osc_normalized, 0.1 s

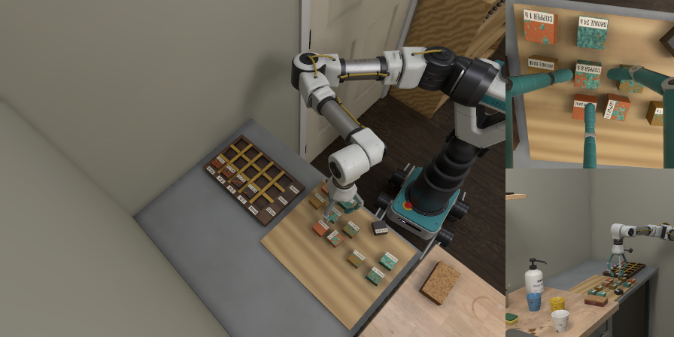R 527 -239 73, 1 0 -100, 55 84 1, 51, tips 0 -32 199, 28 16 199, -28 16 199. Base. Camera 965 -90 1145, -33 -37 -87, -61 79 -11

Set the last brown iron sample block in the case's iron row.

[-0.048, 0.148, 0.001, -0.006, 0.001, -0.056, 0.41, 0.000, 0.000, 0.000, 0.000, 0.000, 0.000, 0.000, 0.000, 0.000, 0.000, 0.000, 0.000]
